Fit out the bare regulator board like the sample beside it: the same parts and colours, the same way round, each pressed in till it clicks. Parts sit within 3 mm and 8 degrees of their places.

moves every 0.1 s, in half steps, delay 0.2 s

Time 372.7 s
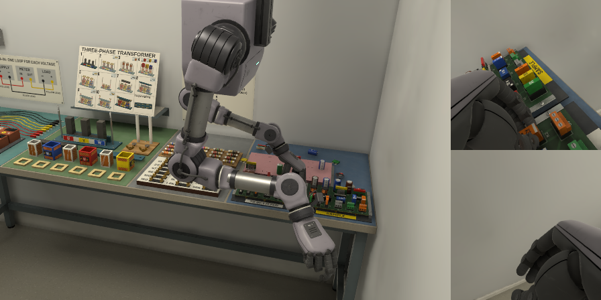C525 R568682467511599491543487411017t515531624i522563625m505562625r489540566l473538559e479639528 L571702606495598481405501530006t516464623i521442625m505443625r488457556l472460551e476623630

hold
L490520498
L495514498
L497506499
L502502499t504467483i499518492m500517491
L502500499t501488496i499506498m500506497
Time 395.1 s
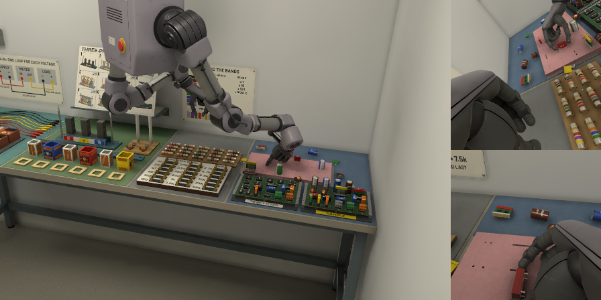C525 R556706670451586516544508589022t515521624i523572626m505543574r489540566l473538559e506631604 L477670714500600500400500499018t515470624i522437625m505437625r489460566l473462559e397641663

Rt500504500i499495500
Rt500501499i500498499
Rt501506498i500493498m500500499r500500499l500500499
Rt501511497i499489496m500500497r500500497l500500497
Rt501513497i499488497
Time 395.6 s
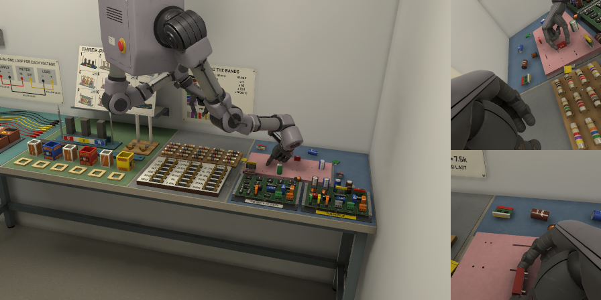C525 R556706670451586516544508589017t515524624i522568626m505543574r489540566l473538559e506631604 L477670714500600500400500499018t515470624i522437625m505437625r489460566l473462559e397641663

Rm500500497r500500497
Rt502512498m500500497r500500497l500500498
Rt503512498m500500497l500500498
Rm500500497r500500497l500500498
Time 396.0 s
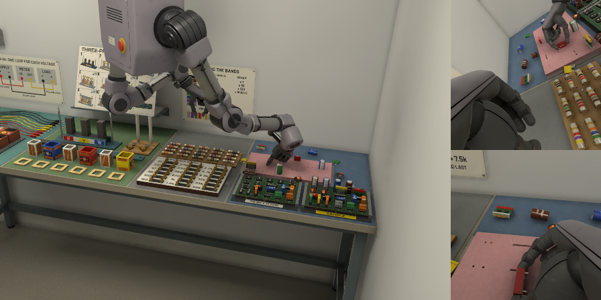C525 R556706670451586516544508589015t514525624i522566625m505543570r489540562l473538556e506631604 L477670714500600500400500499018t515470624i522437625m505437625r489460566l473462559e397641663

R500492500m500500497r500501497l500501498 L515500493499502492500t500504500i500495500m500496500
R502478499 L539500485495506478500t500508500i501492500m500492500
R497464503501500506500m500500497r500501498l500501498 L558500478491510469500
R490456513503502516500 L565498478491510465500
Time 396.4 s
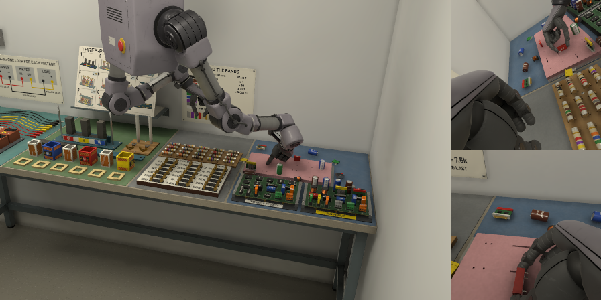C525 R556705670451586516544508589015t514525624i522567625m505544566r488541558l473538554e506632603 L480670713505600499400505500022t515471624i522435625m505435625r489460566l473462559e397641662

R484452523504504524500 L565498478491510465500
R478456525504504529500m500501499r500501499l500501499 L566500477491510465500
R475460527503504531500 L565500478491510465500
R473462527503504531500 L565500478490510463500
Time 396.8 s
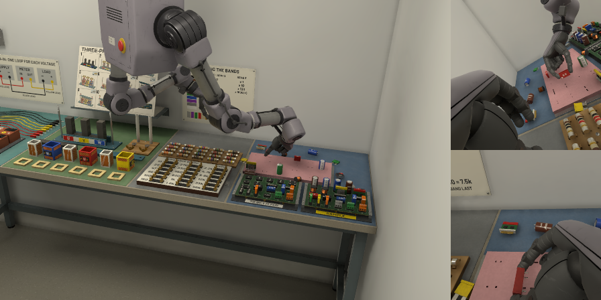C525 R553695673441579519545512589015t514525624i522567625m505544564r488541557l473539552e505632603 L494670707528595490405529507034t515477624i523429625m505429625r489460566l473462559e399641662

R473462527505506531500 L565502478490510463500
R475460527505506531500 L566502477490510463500
R477462526503504531500 L566502477491510465500
R476462529503504531500 L566502477491510465500
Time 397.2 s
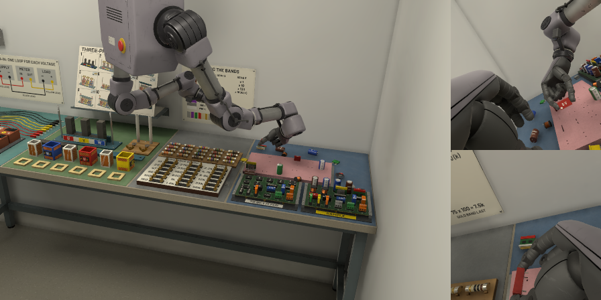C525 R547686680426562524544520587015t514525624i522567625m505544563r488542556l472540552e507631605 L509670702551584481416554510034t515477624i523429625m505429625r489460566l473462559e402642664

R473464527505504531500 L566502477491510465500
R473462527505506531500 L566502477491510465500
R479470521503504525500 L552502483492508473500
L525500493496504486500
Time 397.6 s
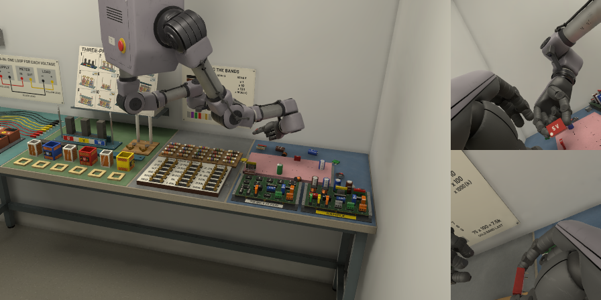C525 R541678686414543528542527587015t514525624i522567625m505544563r488542556l472540552e507630608 L524669696569566471434574511034t515477624i523429625m505429625r489460566l473462559e410642668

hold
hold
R500500500 L500500500
L509502491500502500500
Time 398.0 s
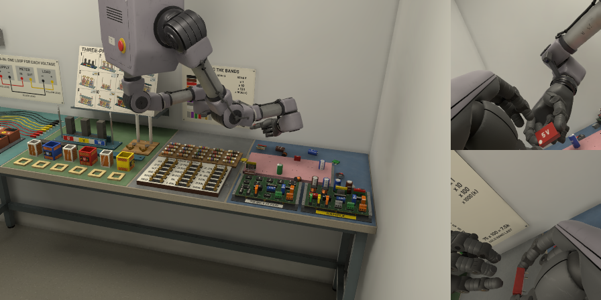C525 R539674688411536529540530587015t514525624i522567625m505544563r488542556l472540552e507629608 L529669694574559467441580511034t515477624i523429625m505429625r489460566l473462559e416642671

L522510475501504502500
R502500499 L530514469
L527514477
L517510490
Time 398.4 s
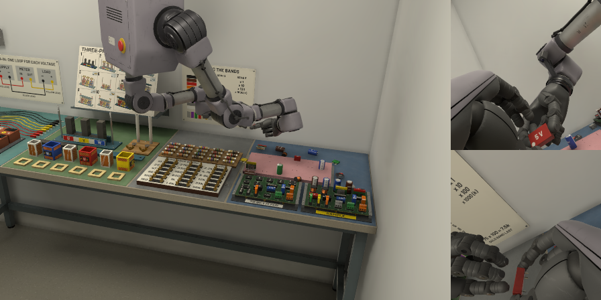C525 R539674688411536529540529587015t514525624i522567625m505544563r488542556l472540552e507629608 L532671691573560466441580512034t515477624i523429625m505429625r489460566l473462559e418642670

L505506498
hold
hold
Lt500497500i500503500m500503500
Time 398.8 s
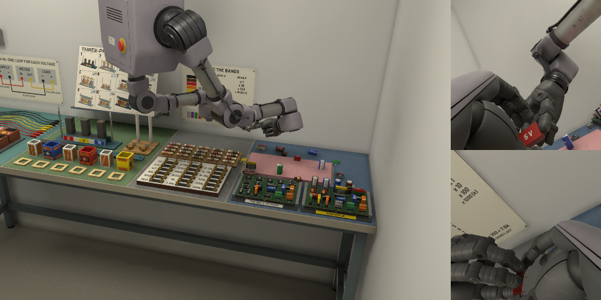C525 R539674688411536529540529587015t514525624i522567625m505544563r488542556l472540552e507629608 L535672689573560466441579512034t515477624i523429625m505429625r489460566l473462559e422641668

Lt500496500i500504500m500504500
Lt500496500i500504500m500504500
Lt500496500i500504500m500504500
Li500504500m500504500
Lt500497500i500504500m500504500
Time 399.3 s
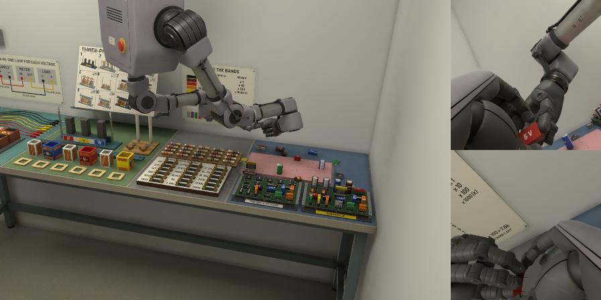C525 R539674688411536529540529587015t514525624i522567625m505544563r488542556l472540552e507629608 L535672689573560466441579512027t515474624i522433625m505432625r489460566l473462559e422641668

Lt500497500i500505500m500504500
Lt500497500i500505500m500504500
Lt500501500i500501500m500505500
Lt500492498i500504498m500503498
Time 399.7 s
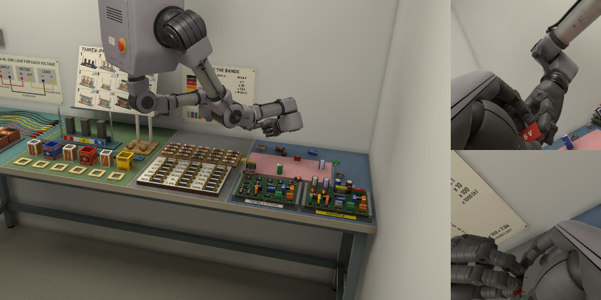C525 R539674688411536529540529587015t514525624i522567625m505544563r488542556l472540552e507629608 L535672689573560466441579512019t515471624i522437625m505437625r489460566l473462559e422641668

Lt502475491i499512495m500510495r500500498l500500498
Lt505461482i498519492m500516491r500500497
Lt506460479i498521491m500519490l500500497
Lt506460479i498522491m500520490r500500497
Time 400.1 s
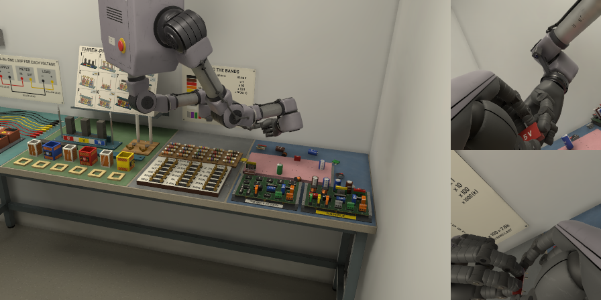C525 R539674688411536529540529587015t514526624i522567626m505544563r488542556l472540552e507629608 L535673689573560466441579512015t515469624i522439625m505439625r489460565l473462558e422641668

Lr500500497l500500498
Lt506461480l500500498
Rt504511497i499488496m500501499r500501500l500501499 Lm500520489r500500497l500500498
Rt502506499i500494498
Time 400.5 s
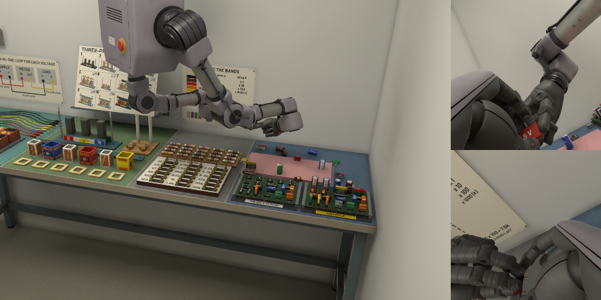C525 R539674688411536529540529587015t514526624i522567626m505544563r488542556l472540552e507629608 L535673689573560466441579512014t515467623i522439625m505439625r489460561l473462555e422641668

Rt499500500i500500501m500499500r500499500l500499500 Lt506461479r500499497l500499498
Rt499500500i500501500m500499501r500499500l500499501
Rt500499500
Ri500500499 Lr500499499l500499498
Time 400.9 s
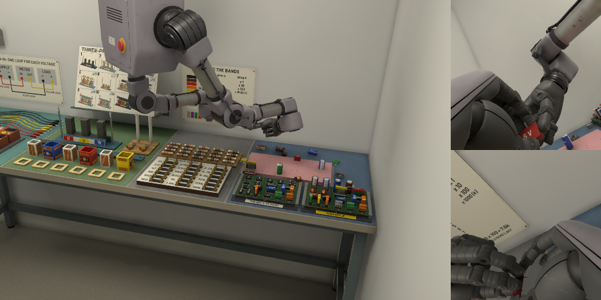C525 R539674688411536529540529587017t514525624i522568626m505545563r488542556l472540551e507629608 L535673689573560466441579512014t515468624i522439625m505439625r488459558l473462553e422641668

Rt500499500i500501500
Rt500495500i500505500
Rt501493500i501507500m500499505r500499505l500499504
Rt501495500m500499507l500498505
Ri500502500m500499507r500500506l500498505
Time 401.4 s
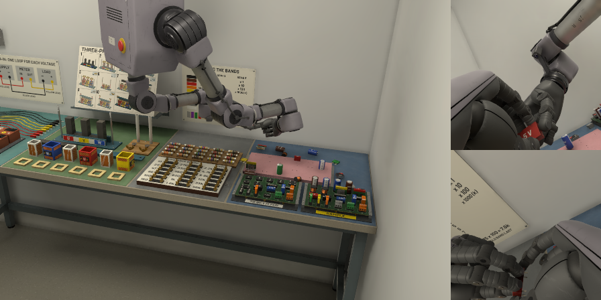C525 R539674688411536529540529587020t514523624i523570626m505544563r488542556l472540552e507629608 L535673689573560466441579512014t515467623i522439625m505439625r488458556l472461551e422641668

Rm500500506r500499505l500499504
Rr500499504
R509498496r500499503
R527494486501502497500l500500501
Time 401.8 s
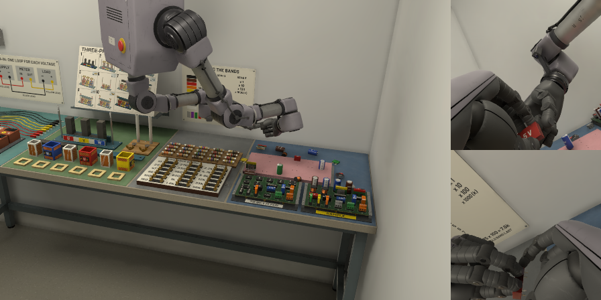C525 R539674688411536529540529587026t515518624i523575625m505543572r489541563l473537558e507629608 L535672689573560466441579512014t515467623i522439625m505439625r488458556l472461551e422641668

R536506468505506491500m500500501
R528534446511510480500
R515542445511510480500
R506524469506506489500
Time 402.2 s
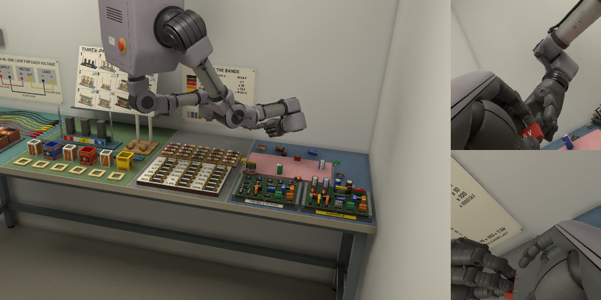C525 R542674686412537531542528586027t515518624i523575626m505543574r489540566l473537559e509629606 L535672689573560466441579512014t515467623i522439625m505439625r488458556l472461551e422641668

hold
hold
hold
hold
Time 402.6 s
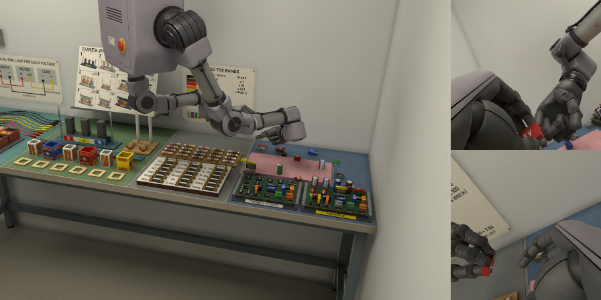C525 R546680678419545538549518585027t515518624i523575626m505543574r489540566l473537559e507633598 L535673689573560466441579512014t515467623i522439625m505439625r488458556l472461551e422641668

R496494476496496486500 L474498511504498514500
R492486453491492471500 L446494522507494525500
R488486440491492465500 L430494525507490530500
R489486441491490465500 L433494526509488529500
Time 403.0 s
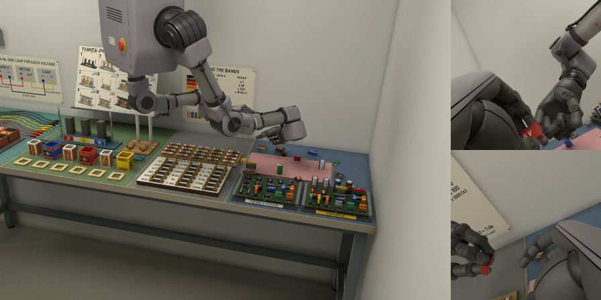C525 R546679676420548536549517586027t515518624i523575626m505543574r489540566l473537559e505634597 L533672690571563467438577513014t515467623i522439625m505439625r488458556l472461551e421642667

R493484444491490465500 L438494528509490531500
R493484444491490465500 L436494529509490531500
R490488443489490466500 L435496527509490529500t507461480i498523490r500499499l500499500
R488488444491490465500 L435496527509490529500
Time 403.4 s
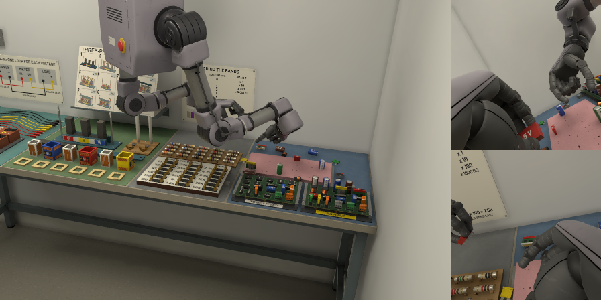C525 R544677663434571527547511588027t515518624i523575626m505543574r489540566l473537559e495639588 L518672696557579476421560512014t515467623i522439625m505439625r488458556l472461551e411642662

R490486443491490465500 L435494527509490531500
R489486441489490466500 L435496527508490532500
R490486443489492466500 L435496527508490532500
R488488444491492465500 L434496529510492533500
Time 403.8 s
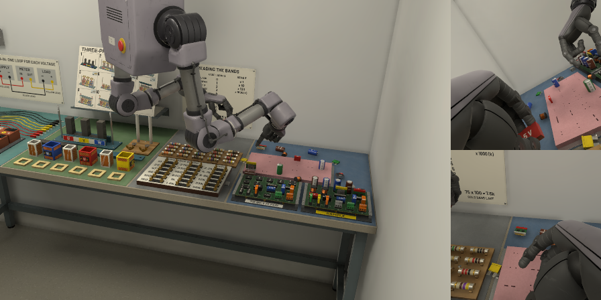C525 R542675650454587517543505590027t515518624i523575626m505543574r489540566l473537559e486641581 L504671702540590485409542509014t515468624i522439625m505439625r488457556l472460551e404642660

R488488444491490465500 L435498527509492531500
R490488443489490466500 L437498526509490531500
R489490441488490464500 L436496529509490531500
R489490446490492467500 L442496526509492529500
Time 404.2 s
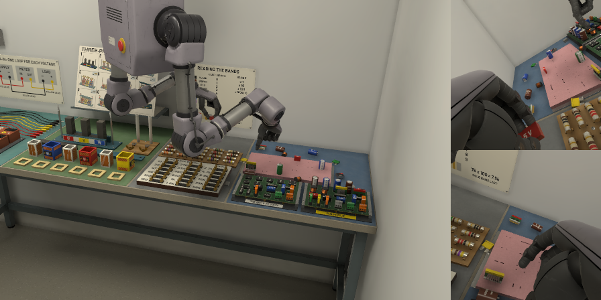C525 R541672638478597508538501592027t515518624i523575626m505543574r489540566l473537559e475642574 L489671709520598493402520504014t515468624i522439625m505439625r488457555l472460551e399641661

R492494467495494478500 L462498517505494520500
hold
R502500499
hold
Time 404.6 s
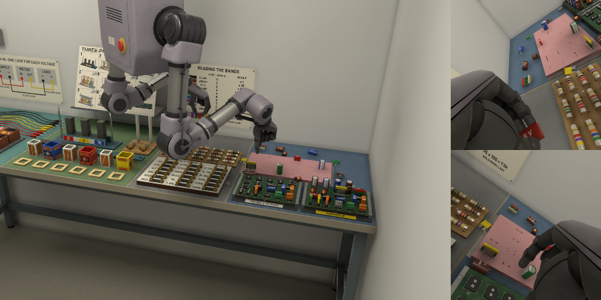C525 R539670627500600501533499594027t515518624i523575626m505543574r489540566l473537559e465641567 L477670714501600500400501499014t515468624i522439625m505439625r488457555l472460551e396641663

hold
hold
B499498498
B495492491
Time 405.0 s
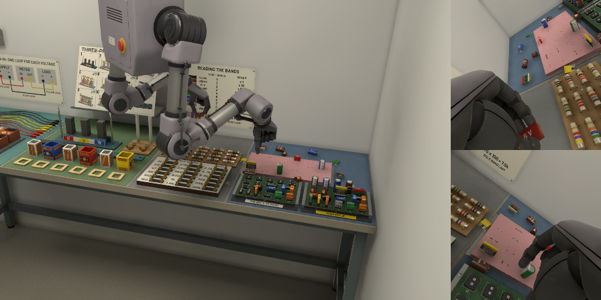C525 R540670627501600500533499594027t515518624i523575626m505543574r489540566l473537559e465641567 L477670714500600500400500498014t515468624i522439625m505439625r488457555l472460551e397641663

B488484482
B482476472
B476469463
B470462455
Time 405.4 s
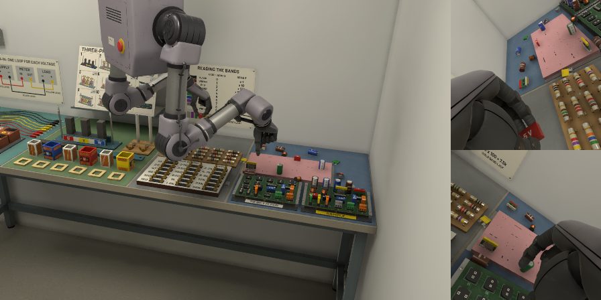C525 R540670621500600501535499594027t515518624i523575626m505543574r489540566l473537559e464641562 L480670710500600500400500501014t515468624i522439625m505439625r488457555l472460551e398641660

B466457449
B462453443
B458449438
B457448437
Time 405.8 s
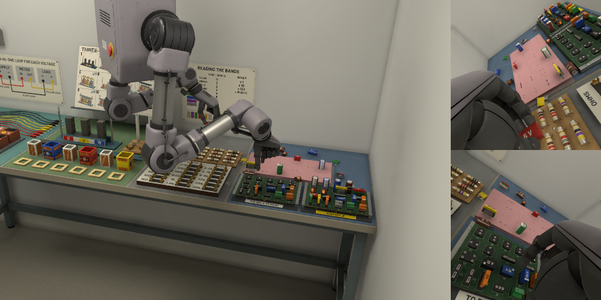C525 R538670587500600501547499588027t515518624i523575626m505543574r489540566l473537559e455641539 L490670683500600500401500514014t515468624i522439625m505439625r488457555l472460551e402641644

B457448437
B458448437
B459449438
B462453442
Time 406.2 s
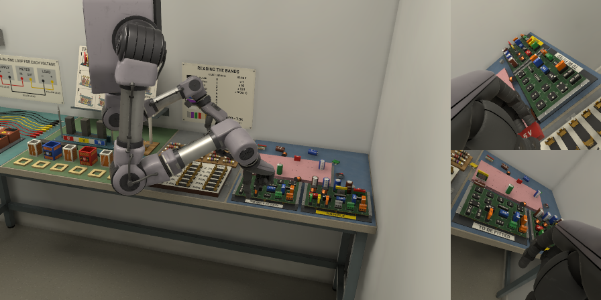C525 R528670539500600501563499578027t515518624i523575626m505543574r489540566l473537559e437641508 L498670642500600500405500532014t515468624i522439625m505439625r488457555l472460551e405641621

B465457448
B469462454
B475468462
B481475470
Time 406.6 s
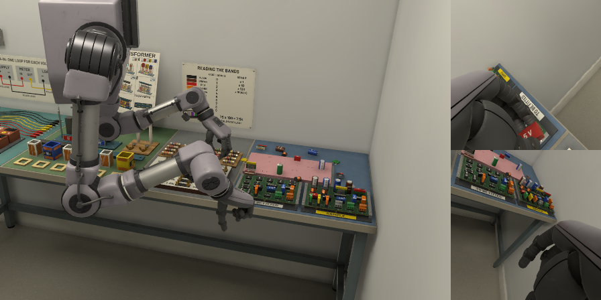C525 R510670496501600501575499566027t515518624i523575626m505543574r489540566l473537559e415641482 L499670603500600500413500549014t515468624i522439625m505439625r488457555l472460551e404641598

B487482479
B493490488
hold
hold
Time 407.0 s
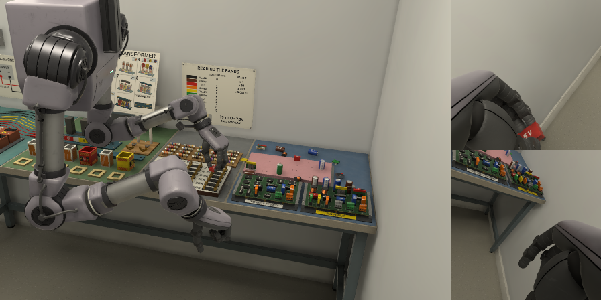C525 R497670475501600500581499558027t515518624i523575626m505543574r489540566l473537559e401641469 L496670582500600500418500557014t515468624i522439625m505439625r488457555l472460551e401641587

L501500502
hold
hold
hold
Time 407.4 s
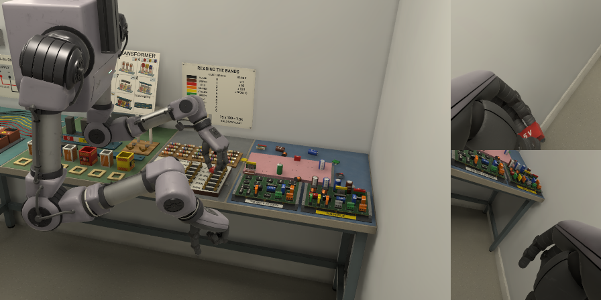C525 R496670474501600500582499557027t515518624i523575626m505543574r489540566l473537559e401641469 L497670581500600500418500557014t515468624i522439625m505439625r488457555l472460551e401641586

hold
L509506511500484500500
L518514520500468500500
L520518524499462498500
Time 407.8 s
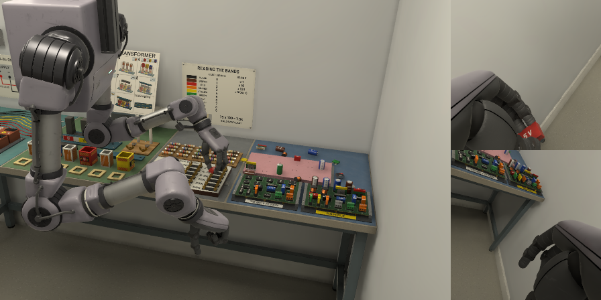C525 R496670474501600500582499557027t515518624i523575626m505543574r489540566l473537559e401641469 L497670581500600500418500557014t515468624i522439625m505439625r488457555l472460551e401641586

L520518526501460497500
L520518526502460499500
L522516525502460499500
L522514525501462497500
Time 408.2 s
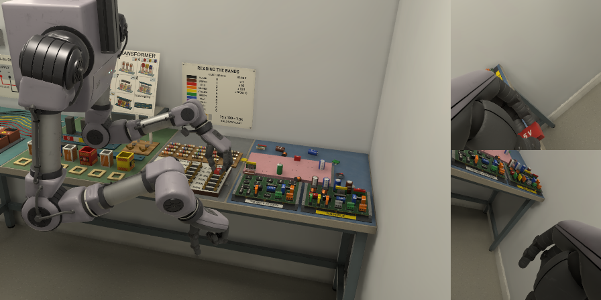C525 R496670474501600500582499557027t515518624i523575626m505543574r489540566l473537559e401641469 L501674587501600500405501530014t515468624i522439625m505439625r488457555l472460551e401641584

L522516525501462497500
L522516525501462497500
L521516523502460499500
L522516525502460499500
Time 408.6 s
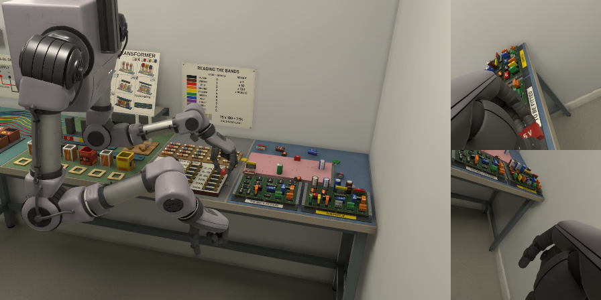C525 R496670474501600500582499557027t515518624i523575626m505543574r489540566l473537559e401641469 L505677591502600500400502506014t515468624i522439625m505439625r488457555l472460551e402641580

L521518523501462497500
L521516523501462497500
L520516526502462499500
L520516526500462500500
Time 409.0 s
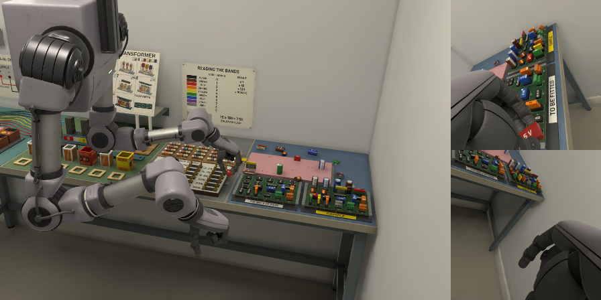C525 R496670474501600500582499557027t515518624i523575626m505543574r489540566l473537559e401641469 L511681597503600501404503473014t515468624i522439625m505439625r488457555l472460551e406642577

L520516526500462500500
L522518525502462499500
L521518523501462497500
L521516523501460497500
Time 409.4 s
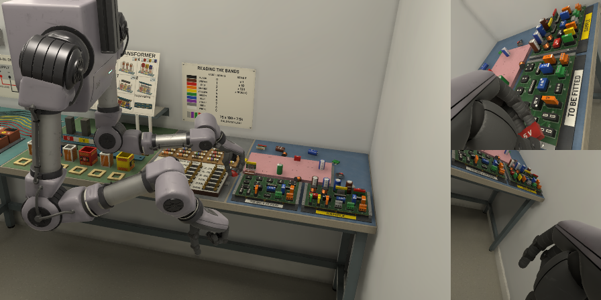C525 R496670474501600500582499557027t515518624i523575626m505543574r489540566l473537559e401641469 L515685603503600501415503447014t515468624i522439625m505439625r488457555l472460551e412642577

L520516526502460499500
L522516525500462500500
L522516525499462498500
L520516524501462497500
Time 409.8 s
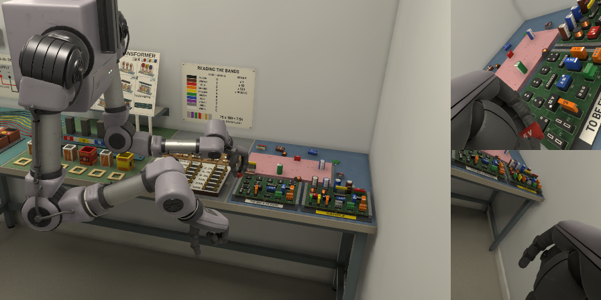C525 R496670473501600500582499557027t515518624i523575626m505543574r489540566l473537559e401641469 L520689608503600503434504425014t515468624i522439625m505439625r488457555l472460551e420642577

L521516523502460499500
L522516525500460500500
L521518523500464500500
L514534518500472500500
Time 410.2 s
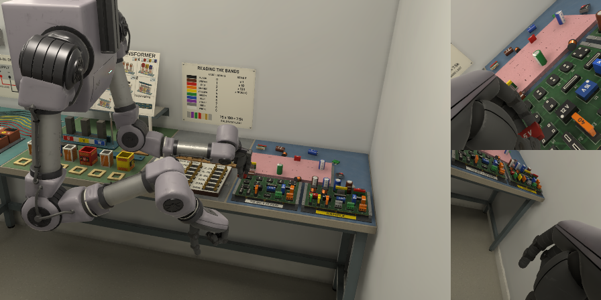C525 R496670473501600500582499557027t515518624i523575626m505543574r489540566l473537559e401641469 L525692613503600504459505409014t515468624i522439625m505439625r488457555l472460551e430641578

L509544509500484500500
L502530505
L501510502
hold
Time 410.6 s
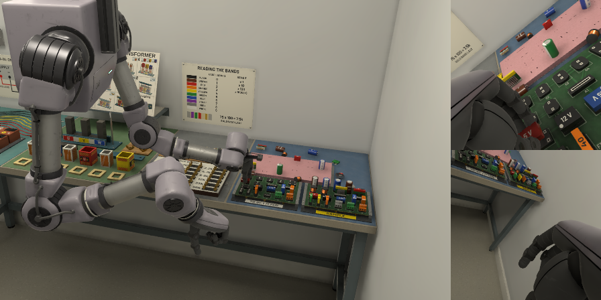C525 R496670473501600500582499557027t515518624i523575626m505543574r489540566l473537559e401641469 L527700617502600504476504403014t515468624i522439625m505439625r488457555l472460551e440638580

hold
L500508500
L503518501502500499500
L503516503
L503512501
